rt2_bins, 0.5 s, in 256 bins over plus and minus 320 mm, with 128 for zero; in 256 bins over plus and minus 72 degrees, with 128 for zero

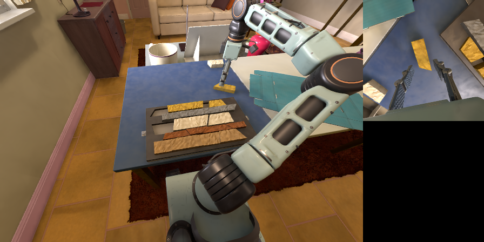R 504 -196 865, 0 -1 -100, -87 50 0, 63. Base. Camera -8 122 1252, 58 -10 -81, -18 -98 0

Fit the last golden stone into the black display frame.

0 128 128 121 128 128 128 158 128 128 128
